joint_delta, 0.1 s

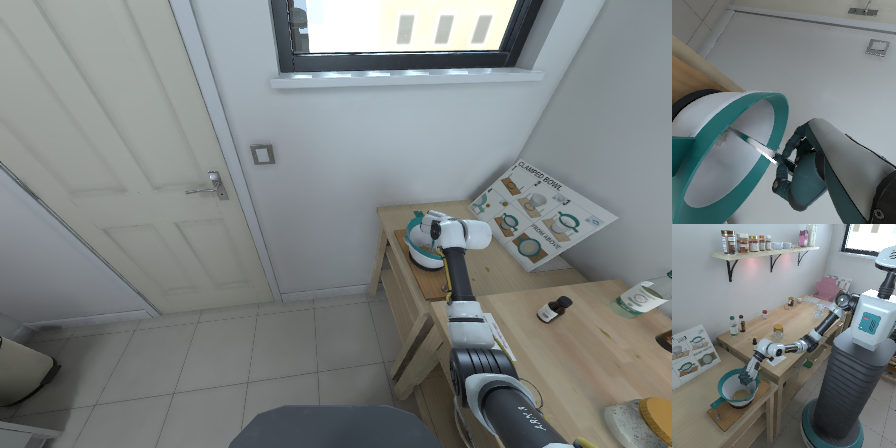R joints 30 15 83 22 -55 -90, 667 -361 188, 69 -53 -50, 49 84 -21, 4, tips 17 32 107, 18 59 108, 7 44 65, -10 42 57, -22 41 52. Torso joints 428. Base. Head 0 41. Camera 78 -4 719, 75 0 -66, 0 -100 0

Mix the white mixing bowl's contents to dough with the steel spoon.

R533473450482521490496t499502499i501494497m500500500r500499500l500500500 B500500500
